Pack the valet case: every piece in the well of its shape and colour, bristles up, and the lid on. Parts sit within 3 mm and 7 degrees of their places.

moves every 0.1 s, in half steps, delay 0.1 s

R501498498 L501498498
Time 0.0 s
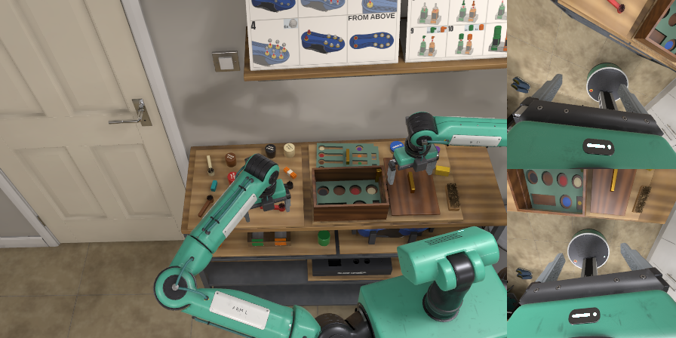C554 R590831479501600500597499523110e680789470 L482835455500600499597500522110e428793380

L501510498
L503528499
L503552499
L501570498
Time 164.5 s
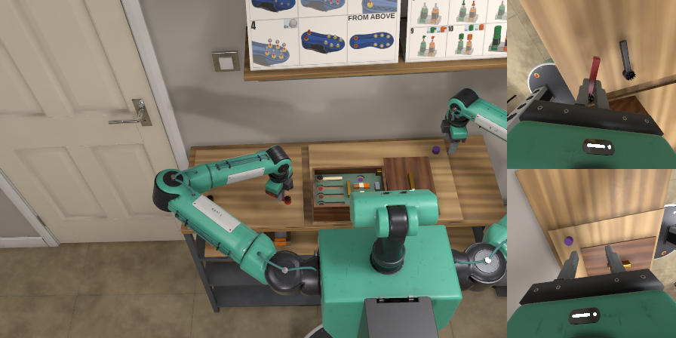C554 R642876539501600498497498400053e694811464 L492891507500600500557500582011e415806462

L539470505500566500500e528480527
L540470503500566500500e528486527
L537472504500566500500e528490527
L537472504500566500500e525488523
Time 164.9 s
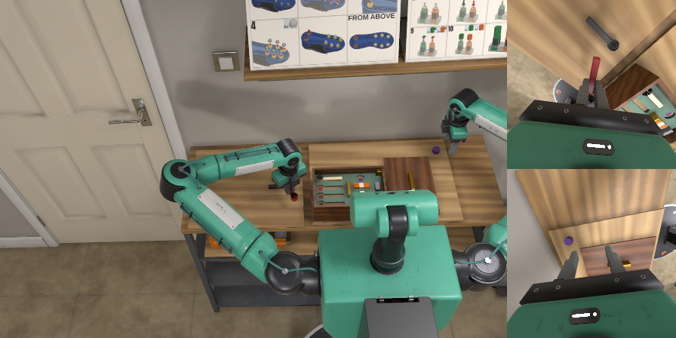C554 R642876539501600498497498400053e694811463 L501885508500600500590500543011e421802468

L537472504500568500500e529490525
L537472504500566500500e527492524
L537474504500566500500e529492525
L538484503500568500500e529496525
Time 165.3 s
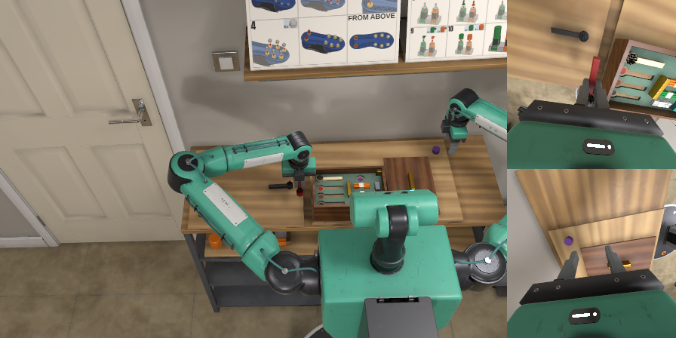C554 R642876539501600498497499400053e694811463 L509879510500600499600500493011e427799472

L538492503500568500500e531502526
L537496504501566498500e531504526
L537498504501566498500
L537500504500566500500
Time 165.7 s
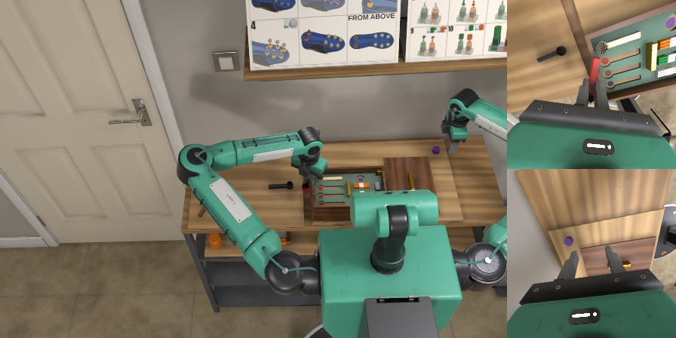C554 R642876539501600498497498400053e694811463 L518877511500600499583499444011e433799478

L537500504502566501500
L535498504502566501500e532504522
L535498504500566500500e530504521
L535500504500562500500e532508522
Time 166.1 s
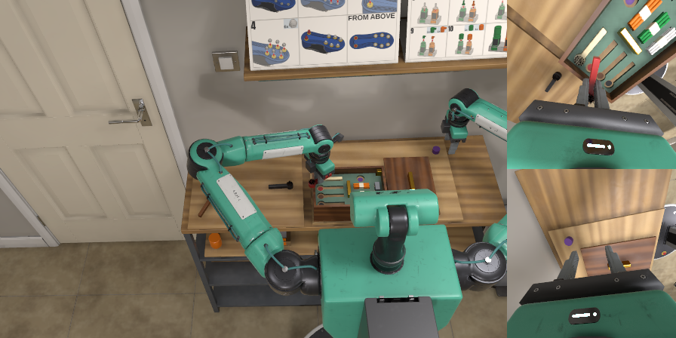C554 R642876539501600498497498400053e694811463 L526877512500600500544500410011e440800483

L531502504501558498500e529508519
L523506503501546498500
L515508500500530500500
L507506499500514500500
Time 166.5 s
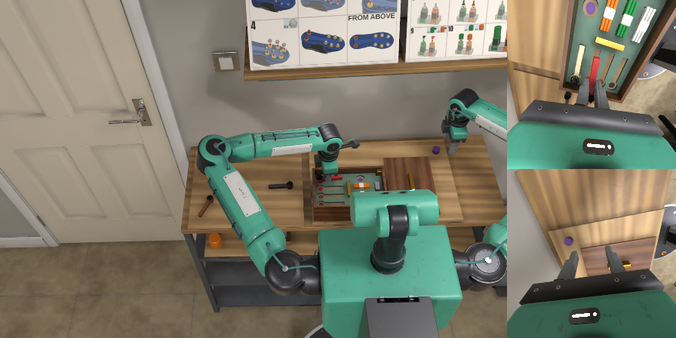C554 R642876539501600498497498400053e694811463 L533878514501600499503499400011e446802487

hold
hold
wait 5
L497498497
hold
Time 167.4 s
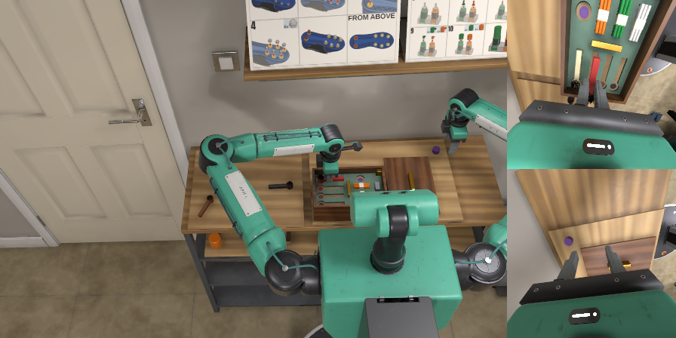C554 R642876539501600498497498400053e694811463 L534879514500600499496499400011e447802488

hold
hold
L498522499
L498544499
L496542498501502507500
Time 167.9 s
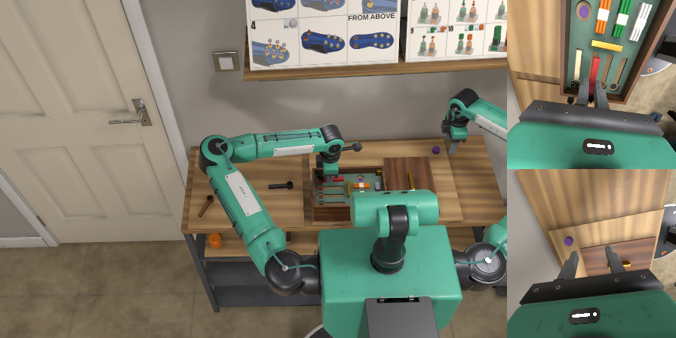C554 R642876539501600499497499400053e694811463 L534882513500600499496499400011e447805488

L496528498502502512500
L498520499501500509500
L498516499
L501510498
